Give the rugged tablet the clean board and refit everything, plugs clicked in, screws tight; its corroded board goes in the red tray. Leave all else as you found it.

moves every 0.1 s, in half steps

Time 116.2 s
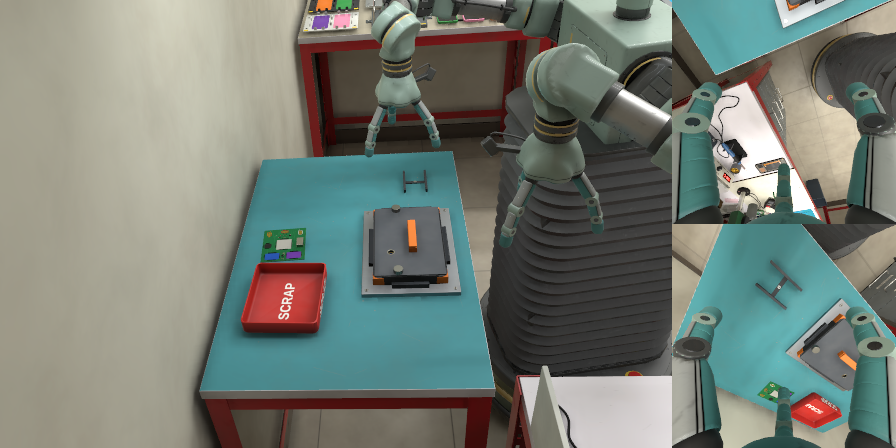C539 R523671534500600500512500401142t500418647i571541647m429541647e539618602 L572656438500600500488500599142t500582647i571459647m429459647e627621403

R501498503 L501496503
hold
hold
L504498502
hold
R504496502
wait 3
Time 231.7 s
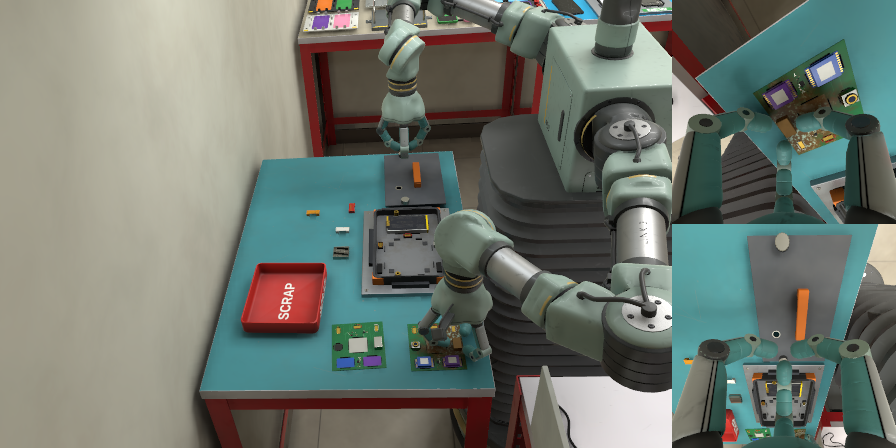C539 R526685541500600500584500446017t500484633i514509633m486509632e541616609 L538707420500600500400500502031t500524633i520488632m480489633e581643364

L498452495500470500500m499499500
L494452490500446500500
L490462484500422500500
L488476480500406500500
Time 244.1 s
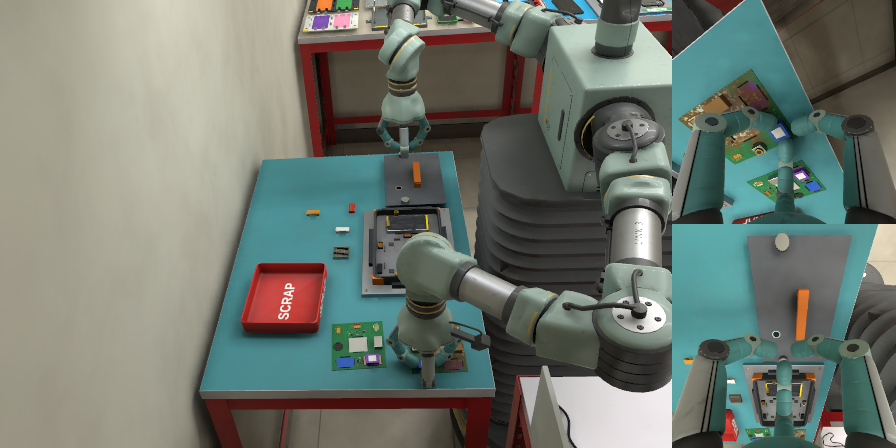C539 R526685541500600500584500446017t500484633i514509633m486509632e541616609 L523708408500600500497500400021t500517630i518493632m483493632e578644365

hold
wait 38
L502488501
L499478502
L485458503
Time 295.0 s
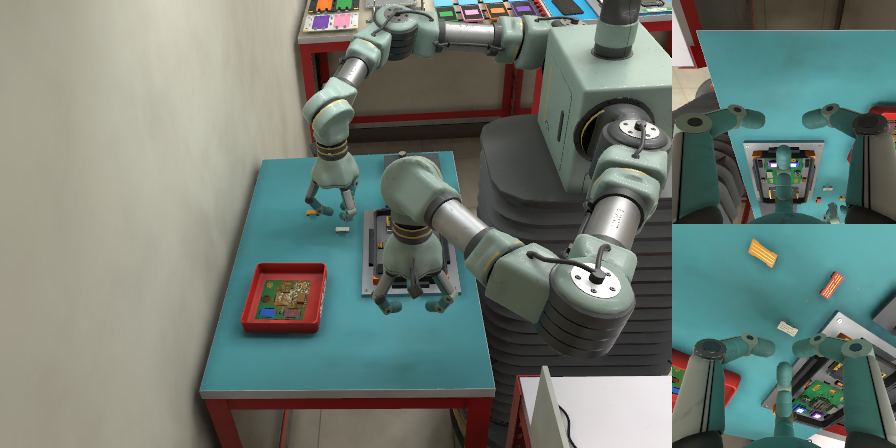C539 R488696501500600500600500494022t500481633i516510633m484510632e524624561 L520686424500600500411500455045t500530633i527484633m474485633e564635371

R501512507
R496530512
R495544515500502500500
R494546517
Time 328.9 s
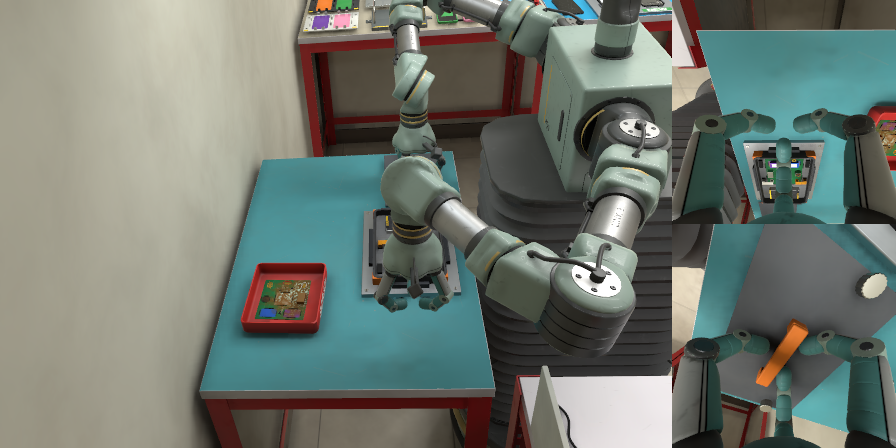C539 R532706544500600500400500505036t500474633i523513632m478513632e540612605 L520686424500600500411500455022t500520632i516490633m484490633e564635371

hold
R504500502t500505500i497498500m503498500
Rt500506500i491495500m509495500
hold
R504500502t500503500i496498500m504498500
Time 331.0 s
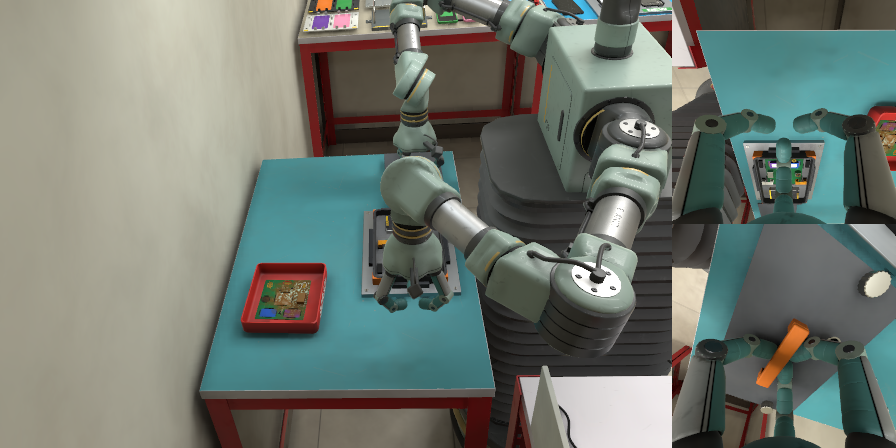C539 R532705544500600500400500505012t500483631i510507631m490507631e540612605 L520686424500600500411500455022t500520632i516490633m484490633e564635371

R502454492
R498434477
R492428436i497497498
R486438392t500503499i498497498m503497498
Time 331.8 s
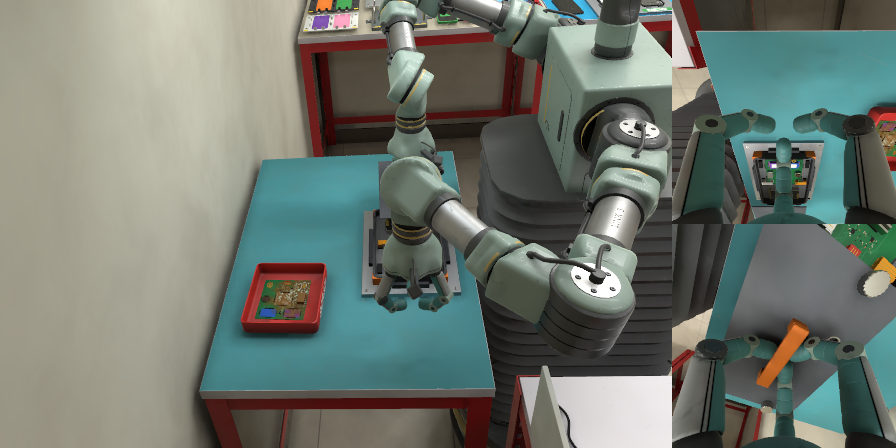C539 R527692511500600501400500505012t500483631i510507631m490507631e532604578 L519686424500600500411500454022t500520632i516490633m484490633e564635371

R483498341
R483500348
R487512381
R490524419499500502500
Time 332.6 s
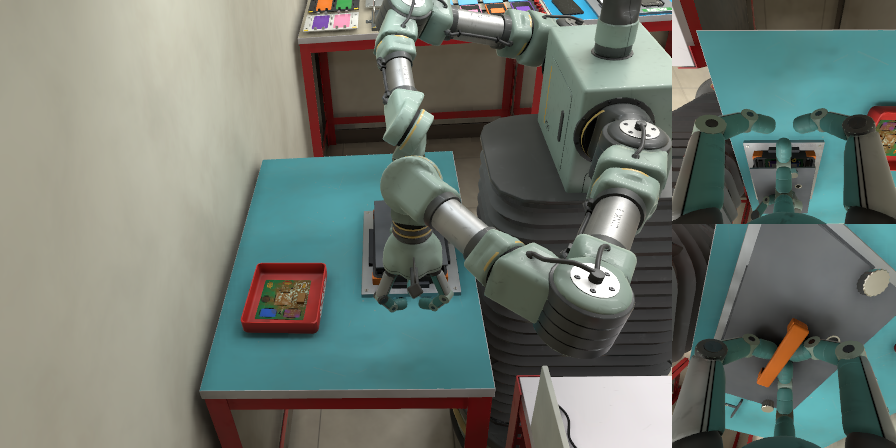C539 R524696484500600501400500506012t500483631i510507631m490508631e529610548 L520686425500600500411500455022t500520632i516490633m484490633e564635371

hold
hold
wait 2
R502504501500502500500
R500510500502504501500
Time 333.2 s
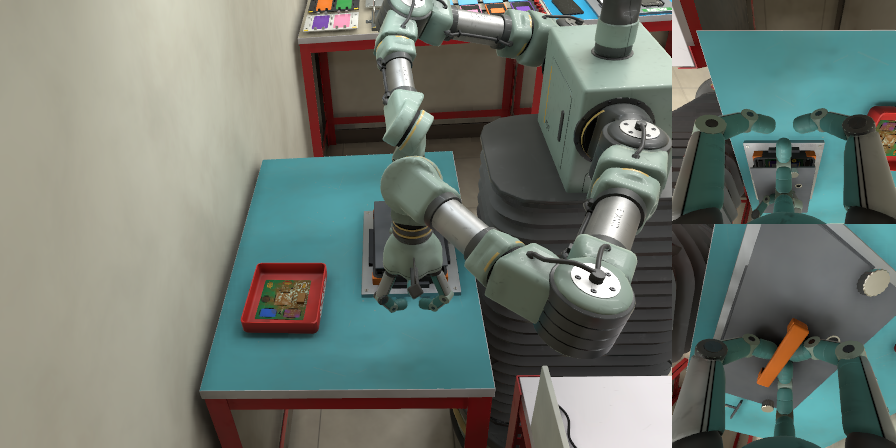C539 R523697483500600501400500506012t500483631i510507631m490508631e528610548 L520686424500600500411500454022t500520632i516490633m484490633e564635371

R500514500
R502514501
R504510502
R503508504
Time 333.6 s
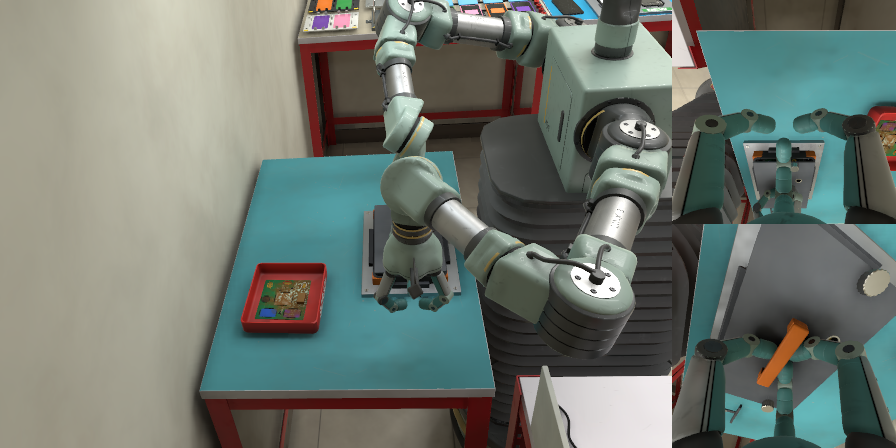C539 R523699483500600502400500507012t500483631i510507631m490508631e528612547 L520686424500600500411500454022t500520632i516490633m484490633e564635371

R501506503
R501506503
R502504501
R504504502
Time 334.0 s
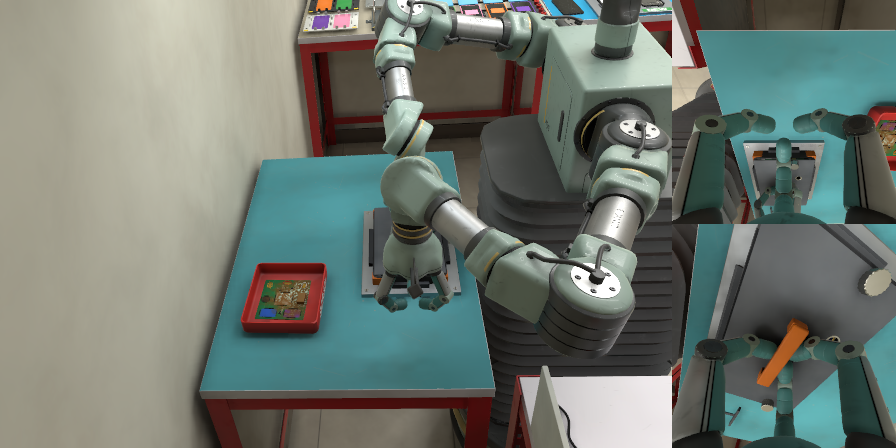C539 R523701483500600502400500507012t500483632i510507631m489508632e528613547 L520686424500600500411500455022t500520632i516490633m484490633e564635371

R504504502
R504504502
R502502501
hold
Ri498498498m502497498
Rt500503499m503497498
Rm503497497
Rt500505499i496497498m504496497
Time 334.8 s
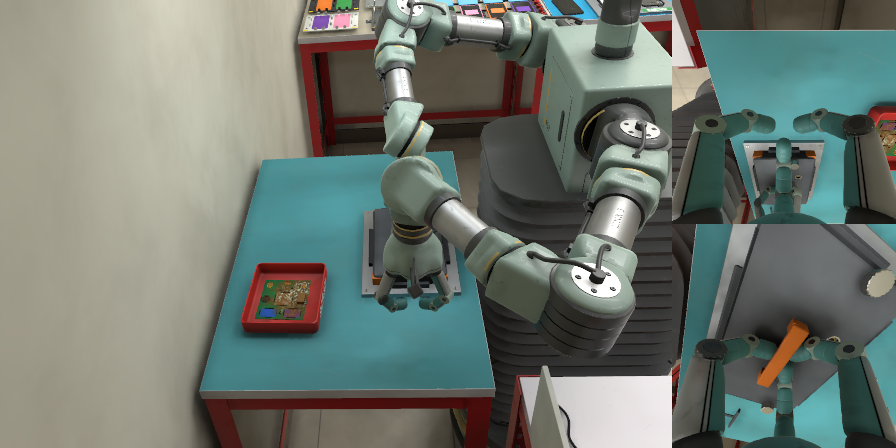C539 R523701483500600502400500507012t500483631i510507631m490508631e528613546 L520686424500600500411500455022t500520632i516490633m484490633e564635371

Rt500503499i498498498m503497498
Rt500497500i505501500m496501500
R503496504t500491502i512505501m489505501
R503494504t500489503i514507502m486506502
R504490502t500489504i513507503m487506502
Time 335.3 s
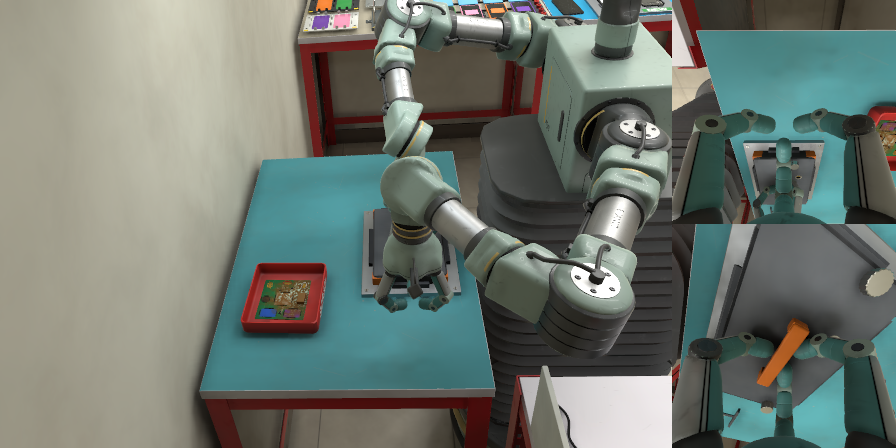C539 R523701483500600502400500507028t500477632i518511631m481511632e528613546 L520686424500600500411500455022t500520632i516490633m484490633e564635371

R504488502t500491502i507504501m494503500
R504486502i502501500m498501500
R501486503t500499499
R501488503t500502499
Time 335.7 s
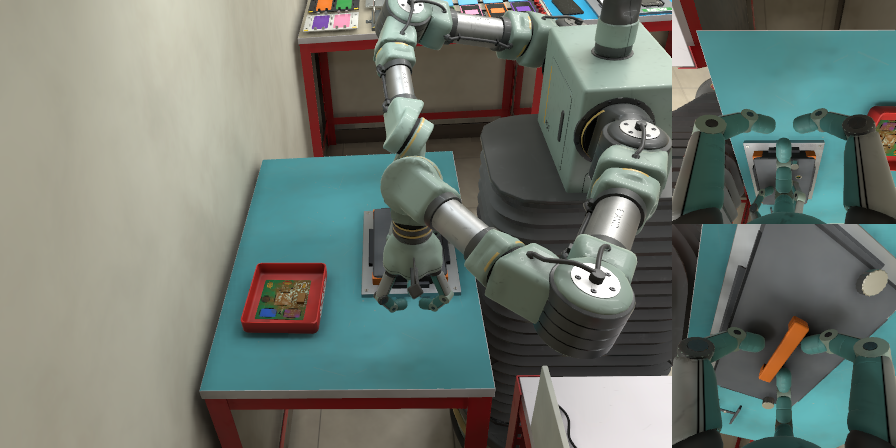C539 R523699483500600502400500507043t500469634i525515632m476514632e528612547 L520686424500600500411500455022t500520632i516490633m484490633e564635371

Rt500503499
hold
hold
R502484501t500505500i497498500m504498500 L498498521500476500500
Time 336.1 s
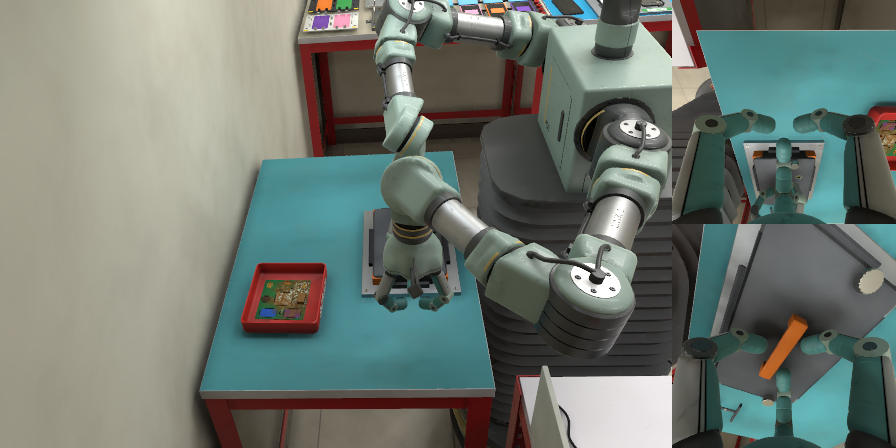C539 R523699483500600502400500507041t500471633i524514632m475514633e528612547 L520686424500600500411500455022t500520632i516490633m484490633e564635371

R503470504t500505500i496497500 L494502542500450500500
R499454511498490499500t500505500m504498500 L491504570500418500500
R496448525498476499500t500503500i496498500m504498500 L487506588500396500500
R486456554498446499500t500503500i496498500m504498500 L485508600500382500500
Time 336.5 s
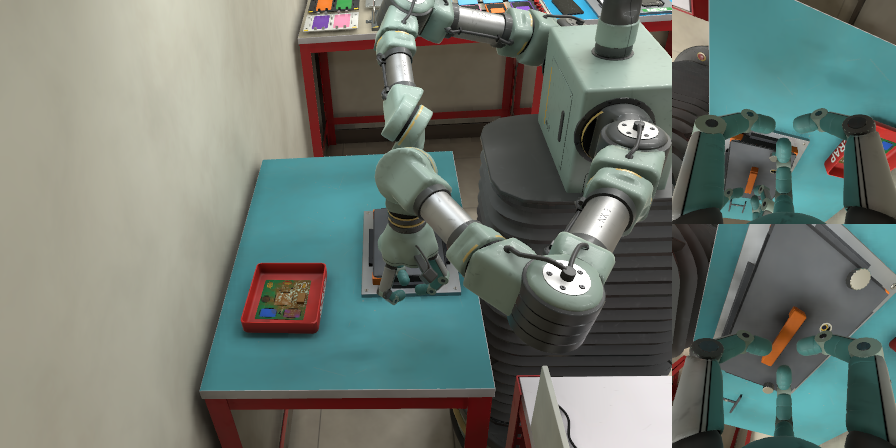C539 R523693485500600502400500502030t500477633i520512632m480512633e529608549 L518687434500600500436500423022t500520632i516490633m484490633e556637376

R479470581498418499500t500503500m503498500 L484508606500374500500
R473484601498398499500t500499500i499499500 L484510606500372500500
R472494603498394499500t500501499i496498498m504498498 L484508602502376501500
R478498587498408499500t500500499i499499500m501499500 L488506586502396501500
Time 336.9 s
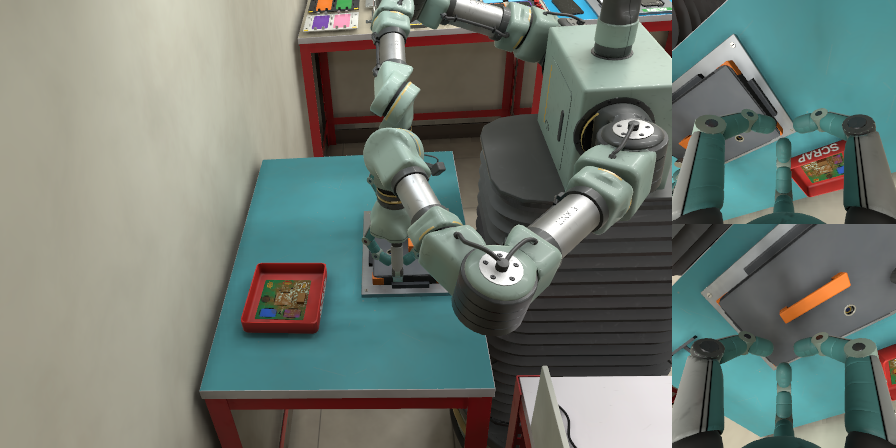C539 R519689497500600500409500458025t500478633i518510632m483510632e530605564 L515688449500600499495499400022t500520632i516490633m484490633e541643388

R484498566500428500500t500503498i497498498m503498498 L491504565502418501500
R493498539500456500500t500501500i500500501m500499500 L496502538500450500500
R497496519t500502500i497498499m503498499 L500500518
Rt500500501i501501501m498501501 L501498507500492500500
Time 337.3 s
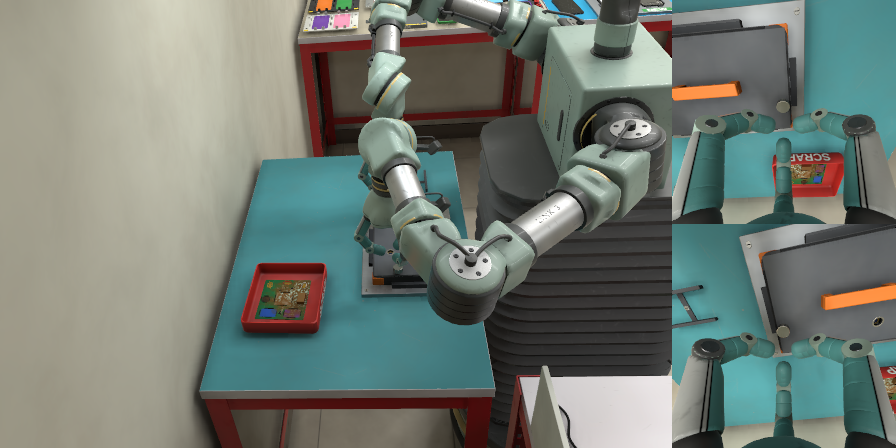C539 R516689508500600500432500427020t500480631i516509632m485508631e531604572 L513690460500600500539500408022t500520632i516490633m484490633e535647396

Rt500500501
R502498501
Rm499501501
hold
hold
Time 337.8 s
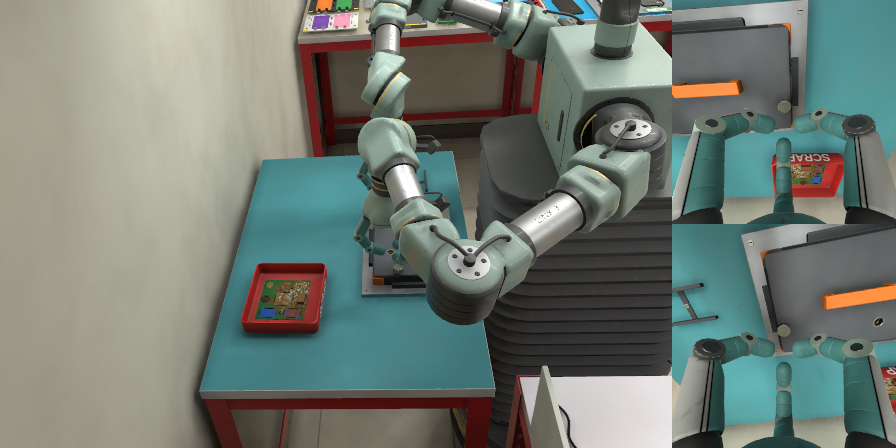C539 R516689508500600500433500426022t500480632i516510632m483509632e531604572 L513690460500600500540500409022t500520632i516490633m484490633e535647396

R506512501 L507510499500492500500
R512526499 L512524499500486500500
R516538499 L516536499500480500500
R516540499 L515540501500480500500
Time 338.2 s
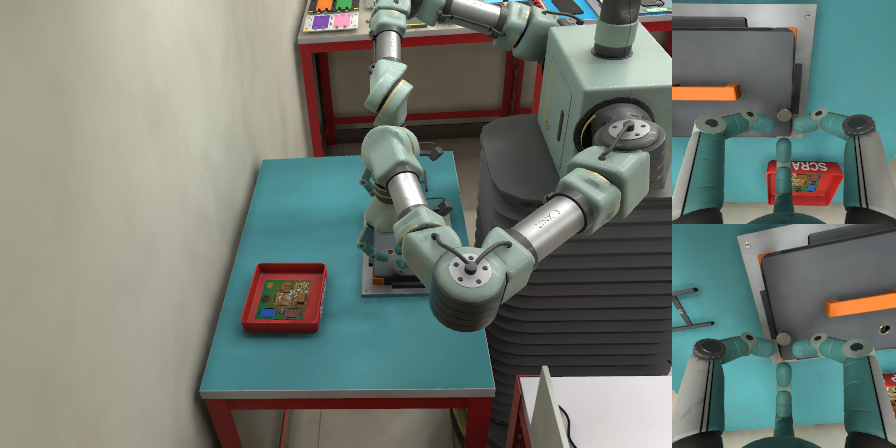C539 R517694508500600500433500426022t500480632i516510632m483510633e530606572 L515694460500600500548500412022t500520632i516490633m484490633e536650395

R513536500 L511536501500484500500
R506528501 L508530502
R504520502 L504520502
R501514503 L504514502
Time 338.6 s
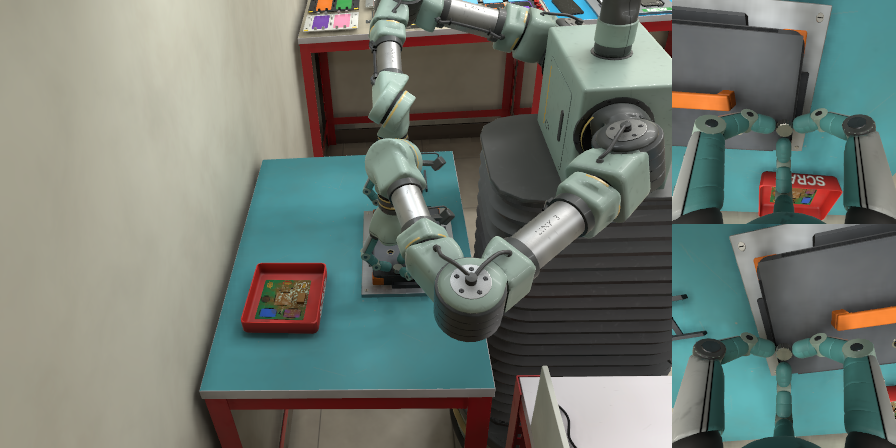C539 R518699508500600500433500426022t500480632i516510632m483510633e528610571 L516699460501600500552500415022t500520632i516490633m484490633e537654395

L502506501
hold
hold
R504498502
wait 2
Rt500505500i496498501m504498500 Lt500495500i496503500m504503500
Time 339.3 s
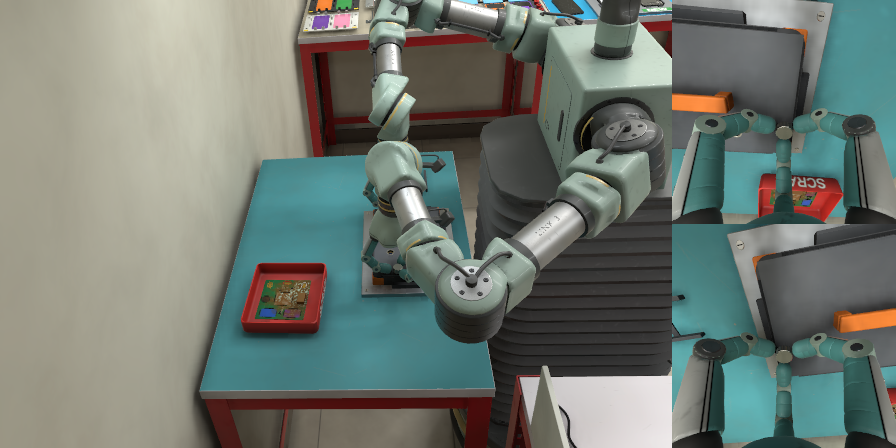C539 R518700508500600500433500426022t500480632i516510632m483510633e528611571 L516700460501600500552500415022t500520632i516490633m484490633e537655395

L502496501499502502500
R502498501500508500500t500505500i496497500m504498500 L502498501499508502500t500495500i496503500m504503500
R502498501500518500500t500500499i498499498m502499498 L502498501500518500500t500500499i498501498m501501498
R502498501500538500500t500502498i496497496m504498497 L502498501500538500500t500497497i494503495m505503495
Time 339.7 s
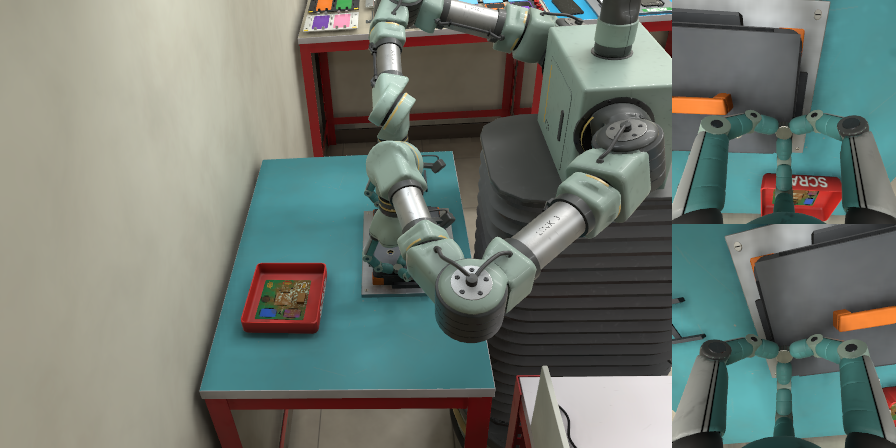C539 R518700508500600500430500429015t500485633i514508633m487508633e528611571 L516700460500600500549500413015t500516633i513492633m487493633e537655395

R502498501500560500500t500504497i493496495m507496495 L502498501500560500500t500494495i491506492m509505493
R502498501500590500500m506496496 L502496501500590500500t500493496i490506493m510505494
R504496502500614500500t500505497i493497496m506496496 L504494502500614500500i491506494
R504496502500630500500 L504494502500630500500t500496498i493505495m507503496
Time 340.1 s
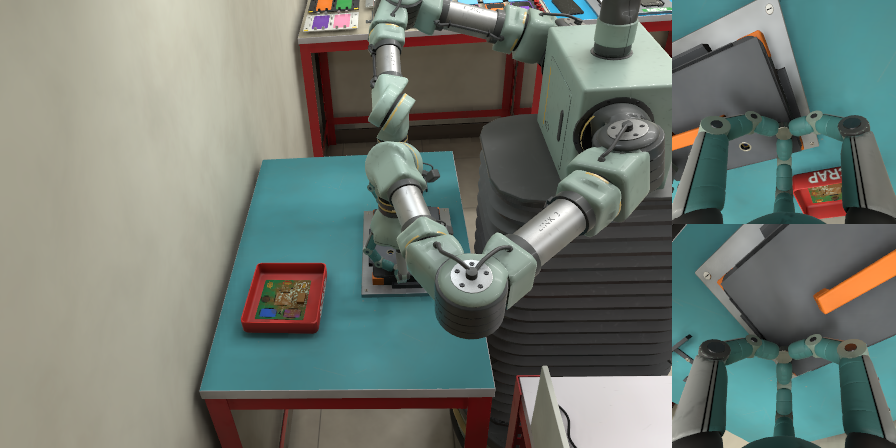C539 R518700508501600500405501467013t500485632i513507632m488507632e528612571 L516700460500600500504500400013t500515631i512492632m488493631e537651394

R503496504499636502500t500505497i492497495m507495495 L504494502500636500500t500495497i492506494m508504495
R501496503499638502500t500506497i491496495 L501496503500638500500i491507493m509504494
R501496503500638500500t500507496i490495493m508494494 L501496503500638500500
R502496501500638500500 L502496501500638500500
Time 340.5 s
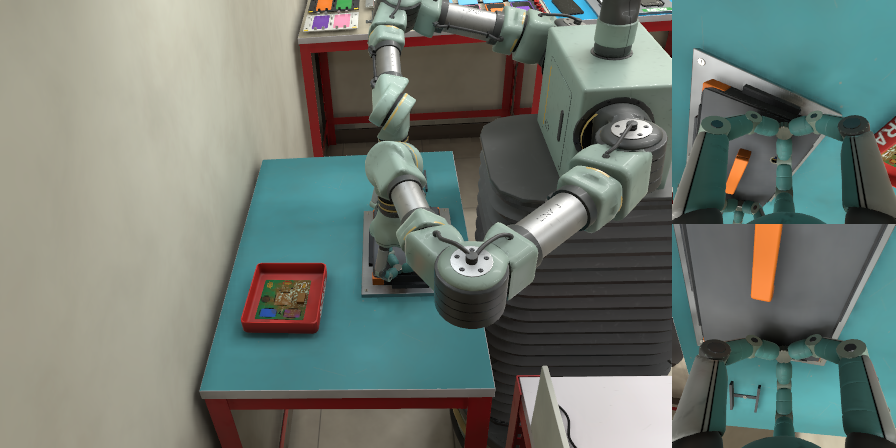C539 R518700508500600500411500545012t500486632i513507632m488507631e527614572 L516700460501600500431500428013t500515632i512492632m488493631e537645393

R502496501500638500500 L502494501502638501500
R502496501500640500500i490496494 L502494501502638501500
R502496501500640500500 L502494501501638503500
R502496501500638500500 L501496503499638502500
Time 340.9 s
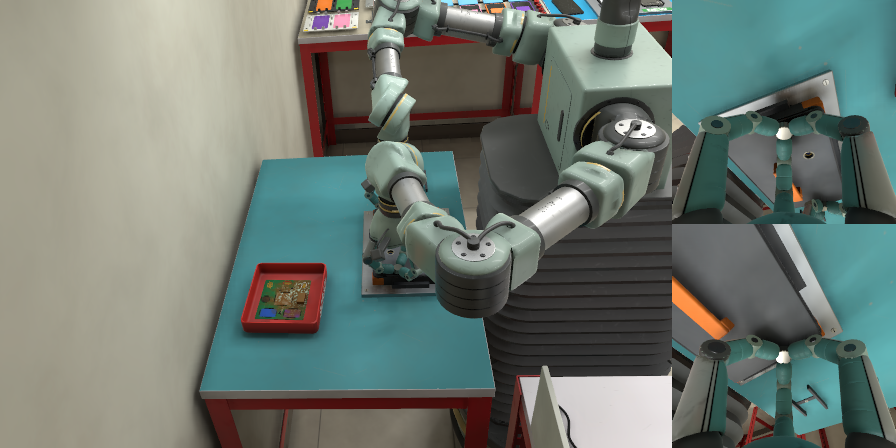C539 R518700508500600500463500593012t500486632i512507632m488507632e527617573 L516700460500600500400500491013t500515632i512492632m488493632e537640393

R501496503500638500500e497512501 L501496503499638502500
R501496503500638500500 L501496503500638500500
R501496503500638500500 L501494503500638500500
R502496501500638500500 L501494503500638500500
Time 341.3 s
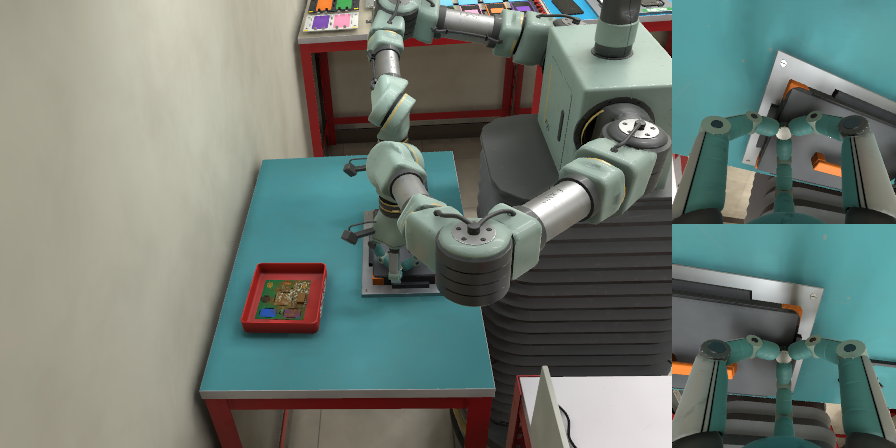C539 R518700508500600500551500586012t500486632i512507632m488507632e526619574 L516700460500600500432500573013t500515631i512492632m488493632e537635393

R502496501500638500500 L501494503500638500500
R502496501500638500500 L501496503500638500500
R504496502500638500500 L501496503499640502500
R504496502500640500500 L501494503499640502500
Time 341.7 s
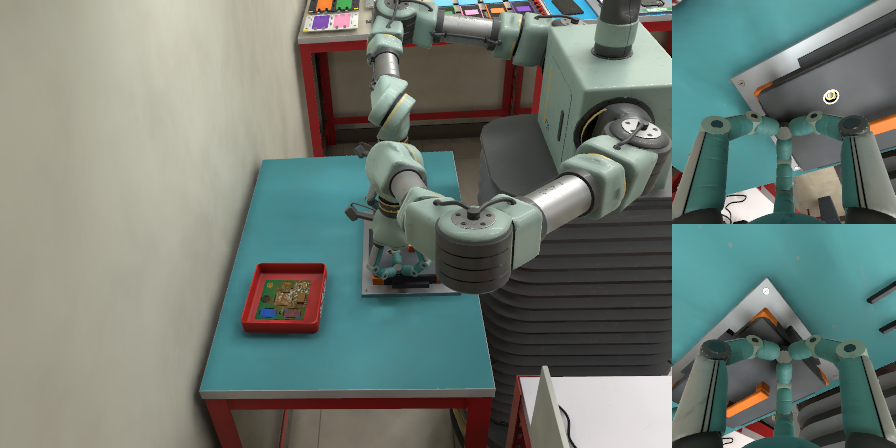C539 R518700508500600500597500522012t500486632i512507632m488507632e526623575 L516701459500600500507500600013t500515632i512492632m488493632e537630394

R502496501500640500500 L501494503500638500500
R502496501500638500500 L501494503500638500500t500494496i492507493e498470508
R502496501500638500500 L503496504500638500500
R502496501500638500500 L503494504500638500500
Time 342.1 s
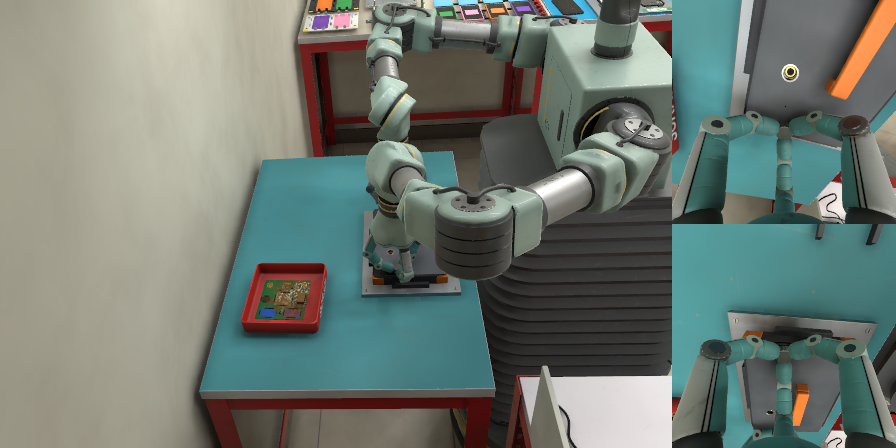C539 R518700508500600500588500453012t500486632i512507632m488507632e525628577 L516700459500600500570500571013t500515632i512493632m488494632e537625395

R502496501500638500500 L503494504500638500500
R502496501500638500500 L503494504500638500500
R502496501500630500500 L503496504500632500500
R502496501500594500500 L503496504500594500500
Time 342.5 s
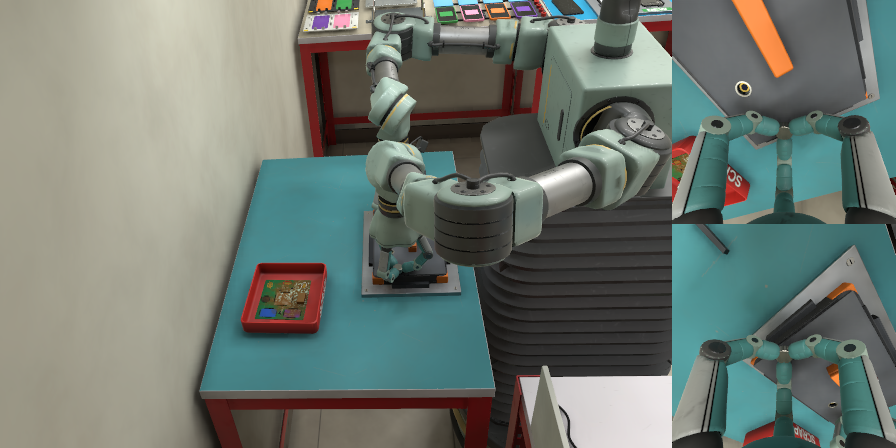C539 R518700508500600500517500401012t500486632i512507632m488507632e525634577 L516700460500600500599500488013t500515632i512493632m488493632e537621396

L503496504500550500500
R502496501500518500500
Rt500505496i492496494m507494495
Rt500504497i493497495m506495496
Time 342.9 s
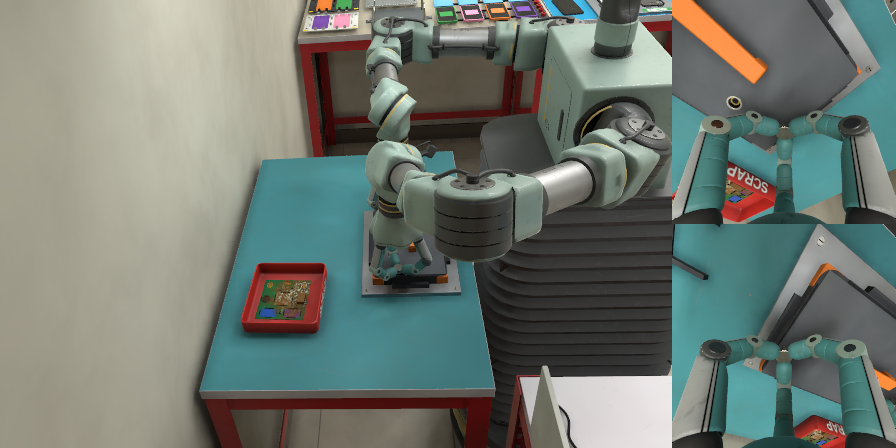C539 R518700508500600500495500400012t500486632i512507632m488507632e525635577 L515701460500600500594500467013t500515632i512493632m488494632e537620396

Rt500505496i492496494m507494495 Li492508494m509503494
Rt500503498i496498497m504497497 Lt500497498i496504497m505501497
Rt500501500i499500500m500501500 Lt500499500i499500500m501500500
R503496504500494500500t500499500i501501500m499501500 L504494502500496500500t500501500i501499500m499500500
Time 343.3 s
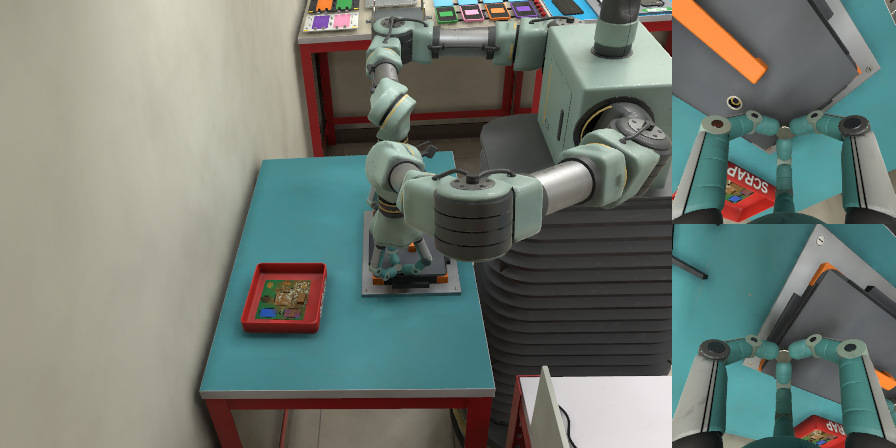C539 R518700508500600500495500400013t500485632i513507632m488507632e525635577 L515700460500600500594500467013t500516632i513493632m488493632e537620396

R503498504500488500500t500498500i502502500m498502500 L504494502500488500500t500503500i502499500m498499500
R504498502500472500500t500497499i503502499m497501499 L502496501500472500500i503499499m498499499
R502498501500452500500 L502498501500452500500i502499499
R502498501500424500500t500498500i502501500m498501500 L502498501500424500500
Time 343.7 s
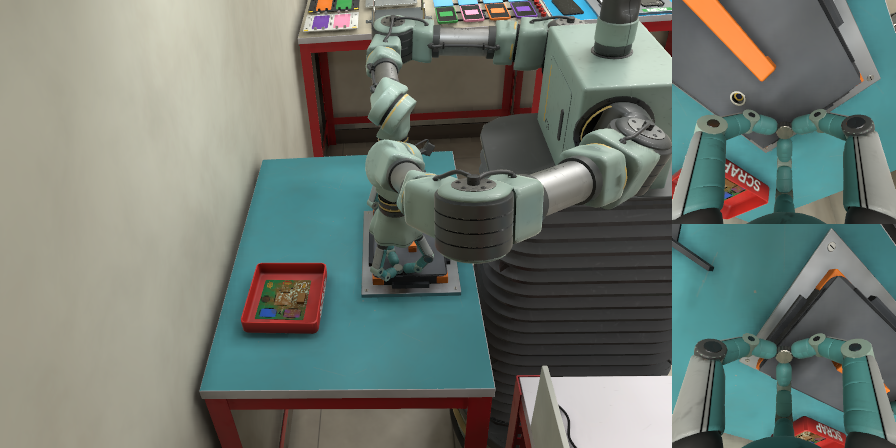C539 R518700508500600500509500400020t500482632i516509632m485509631e525634577 L516700460500600500598500480019t500518632i515491632m485492632e537621396

R502498501500396500500m499501501 L502498501500396500500i501499500m499499500
R504498502500376500500t500499501 L502498501500376500500i501499501m499499501
R504498502500366500500 L502498501498366499500m499499501
R503498504500364500500 L502496501498362499500t500501501
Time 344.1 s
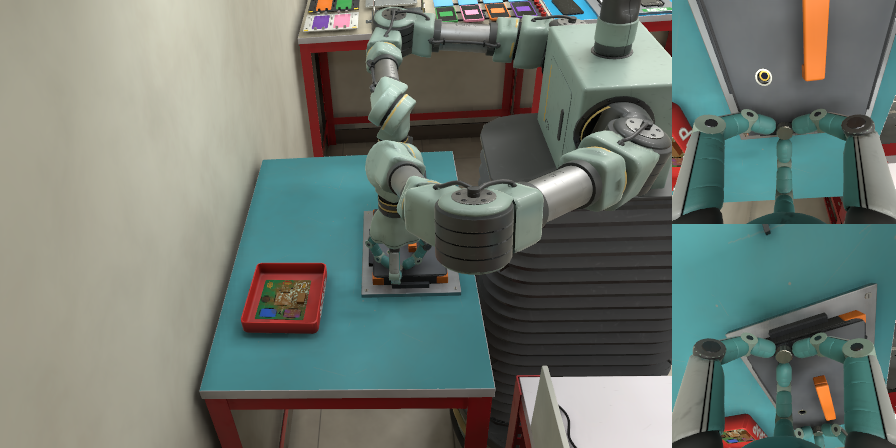C539 R518700508500600500569500428022t500481632i517510632m484509632e525629576 L515700460500600500589500545021t500519632i516490632m484491632e537624395

R501498503500362500500 L502496501500362500500e498520499
R501498503500362500500 L504498502500362500500
R502496501500362500500 L504498502500362500500
R504496502500362500500 L504498502500362500500
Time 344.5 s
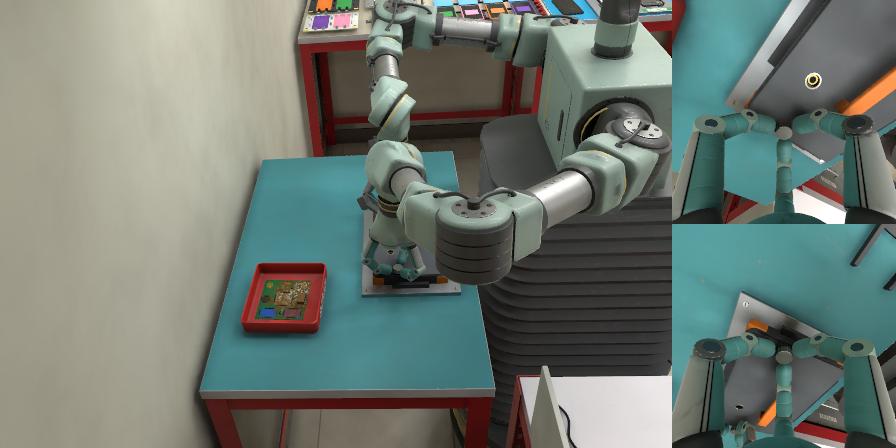C539 R518700508500600501600500500022t500481632i517510632m484510632e525624575 L516700460500600500528500596022t500519633i516490632m484491632e537628394

R502496501497362501500 L501498503500362500500
R504498502498362499500 L501498503500362500500
R502498501500362500500 L501496503500362500500
R502498501500362500500 L502496501500362500500
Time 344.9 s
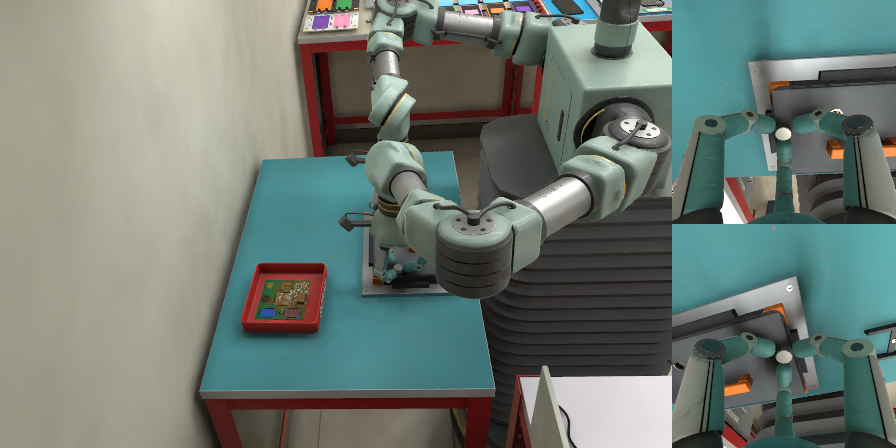C539 R518700508500600500575500566022t500481632i517510632m484510632e526620574 L515700460500600501459500591022t500519633i516490632m484491632e537633393

R502498501500362500500 L502496501500362500500
R501496503500362500500 L504498502498362499500
R503498504500362500500 L504498502498362499500
R503498504500362500500 L502498501500362500500
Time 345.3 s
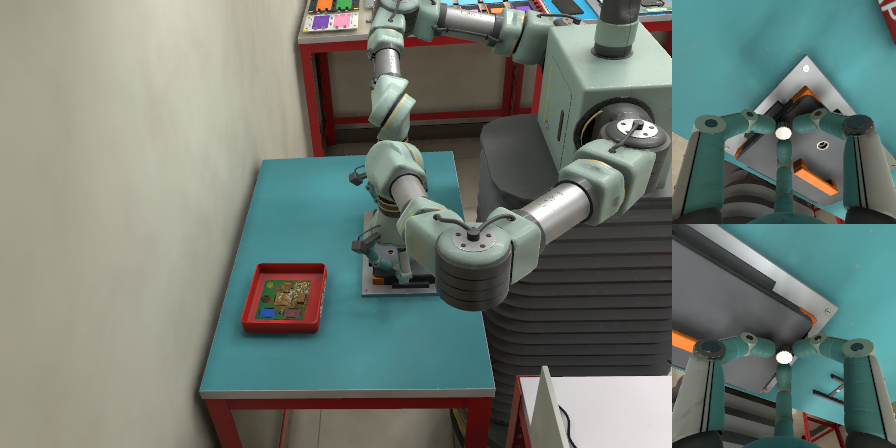C539 R518700508500600501494499600022t500481632i517510632m484510632e527617573 L516700460500600500403500523022t500519633i516490632m484491632e537638393

R504498502498362499500 L502498501500362500500
R502498501498362499500 L502498501500362500500
R502498501500362500500 L502496501500362500500
R502496501500362500500 L503496504500362500500
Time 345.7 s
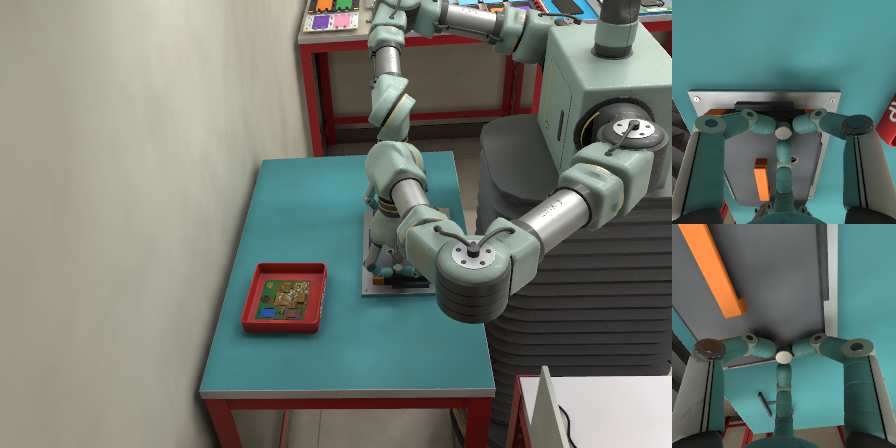C539 R518700508500600500430500572022t500481632i517510632m484510632e527614572 L515700460500600500411500454022t500519633i516490632m484491632e537644393

R502496501500362500500 L503496504500362500500
R502498501500362500500 L504498502500362500500
R503498504500362500500 L502498501500362500500
R504498502498362499500 L502498501500362500500
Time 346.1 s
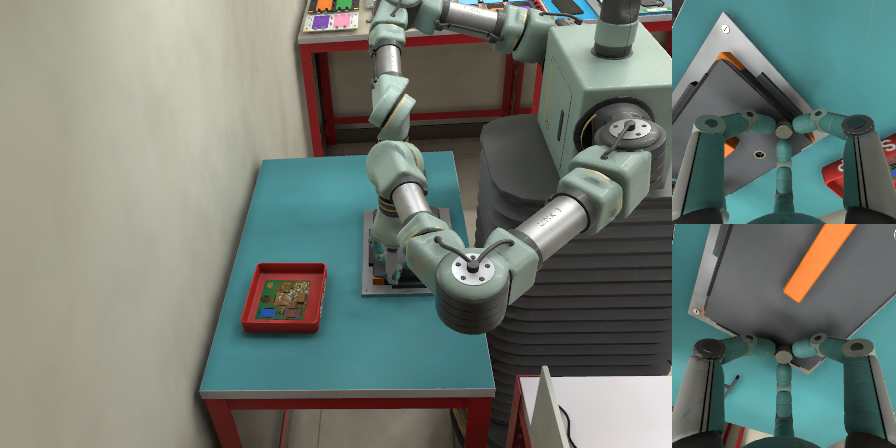C539 R518700508500600500400500498022t500481632i517510632m484510632e528612571 L516700460500600500473500404022t500519633i516490632m484491632e537650394

R502496501498362499500 L501498503500362500500
R502498501500386500500 L501498503500386500500e499524506
R501498503500428500500 L502498501500430500500
L502496501500468500500
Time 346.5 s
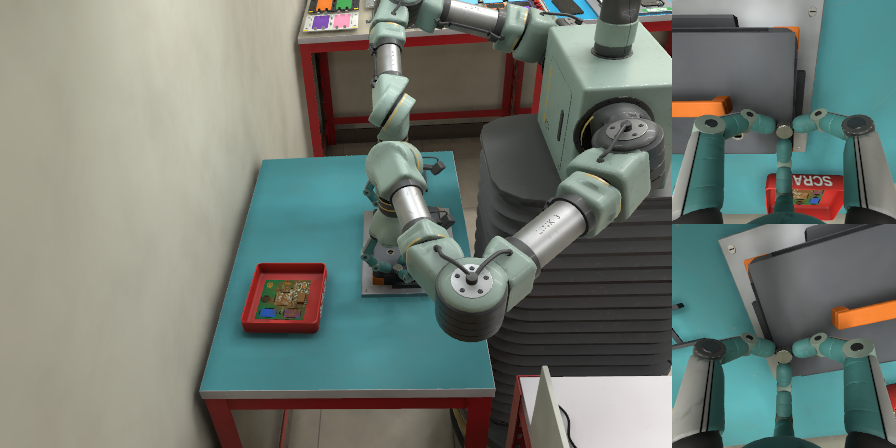C539 R518700508500600500430500428022t500481632i517510632m484510632e528610570 L515700460500600500549500413022t500519633i516490632m484491632e537654395

hold
hold
hold
Rt500504500i497498500m503498500 L502498501500502500500t500495500i497502500m504502500
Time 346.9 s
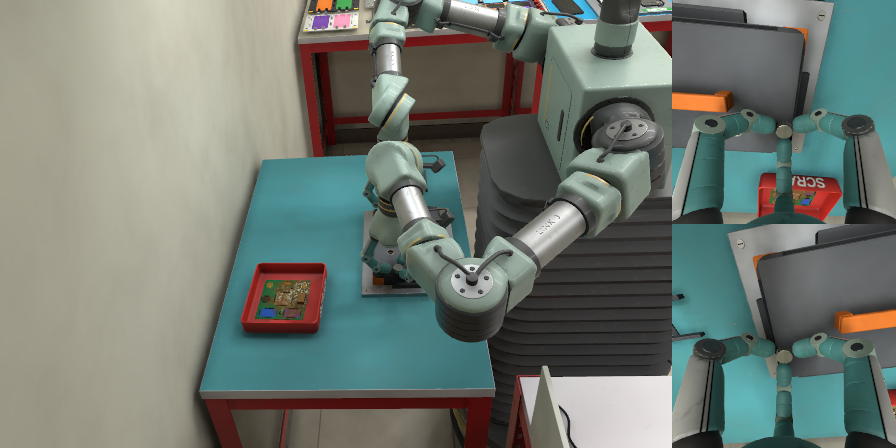C539 R518700508500600500433500425022t500481632i517510632m484509632e528610570 L515700460500600500553500415022t500519633i516490632m484491632e537654395

R502498501500502500500t500505500i496498500m504498500 L502498501500504500500i496503500
R504498502500508500500t500505500m504498500 L502498501500508500500t500495500m504502500
R504498502500518500500t500500499i499500500m501500500 L504496502500518500500t500499499i499501499m501501499
R502498501499538502500t500501498i497498497m503498497 L501498503500538500500t500497497i496503496m504502496
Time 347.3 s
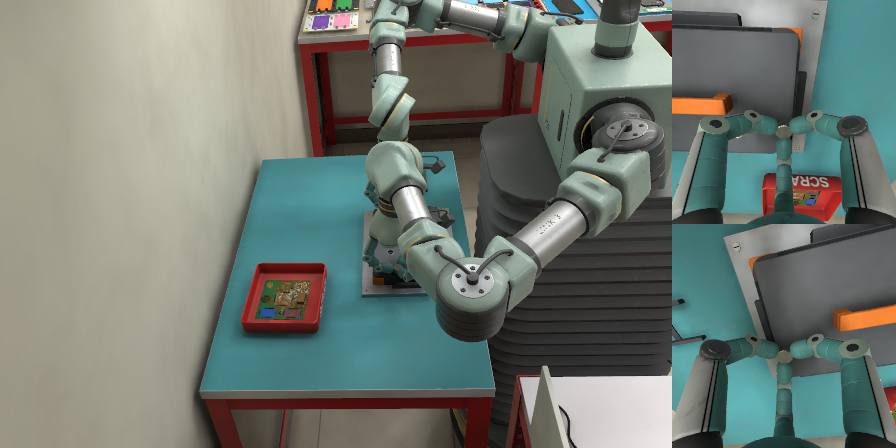C539 R518700508500600500429500430016t500484632i514508633m487508633e528610570 L516700460500600500547500412015t500516633i514492633m487493632e537654394

R502498501499562502500t500503497i494496495m506496495 L501498503500560500500t500495495i493505494m507504494
R502498501500590500500t500504497i493496495 L502496501500590500500t500495497i494504496m506503496
R504496502500614500500t500505498 L502494501499614502500t500496498
R504496502500630500500i494497497 L504494502499630502500
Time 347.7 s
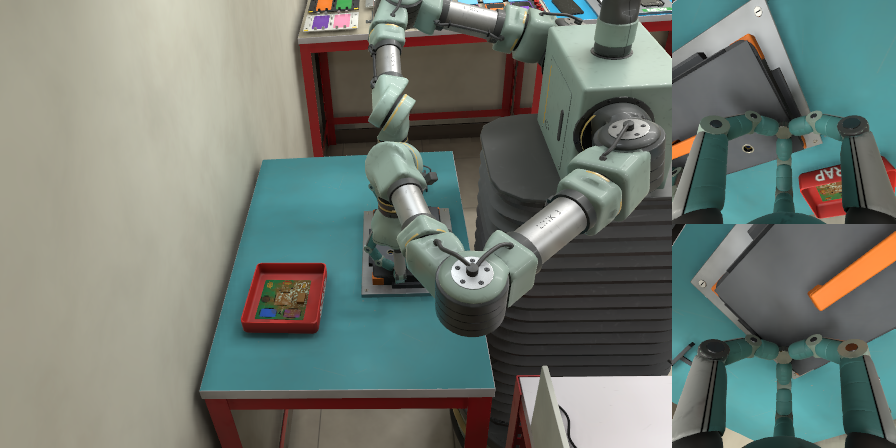C539 R518700508500600500403500477013t500485631i513507631m488507631e528612571 L515700460500600500495500400013t500515632i513492632m488493631e537650394

R504496502500636500500i493497497m506496496 L504496502499636502500t500496497i494504495m506503496
R502496501500638500500t500505497i492496495m507495495 L502496501500638500500t500495497i493505495m507504496
R502496501500638500500t500506496i491495494m508494494 L502496501500638500500t500494496i492506494m508504495
R502496501500638500500m509494494 L502496501500638500500
